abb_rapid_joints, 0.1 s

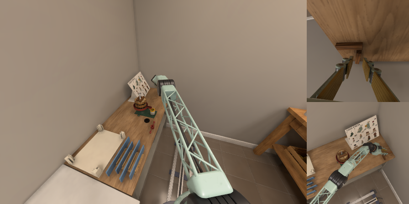R joints 12 80 31 -47 42 71, 1246 -429 880, 41 -58 -70, 82 57 0, 36. Torso joints 155. Base. Head -20 36. Camera 62 180 1601, 76 -28 -58, -34 -94 0
MoveAbsJ [12.1,80.3,31.3,-46.6,41.9,71.1], vmax, fine, tool0;
g_MoveTo 36.4;
Set_torso [155.2];
Set_base [0.0,0.0,0.0];
Set_head [-20.1,35.6];

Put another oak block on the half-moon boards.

MoveAbsJ [12.3,82.7,27.7,-45.6,42.4,69.8], vmax, fine, tool0;
Set_base [-0.1,0.0,0.0];
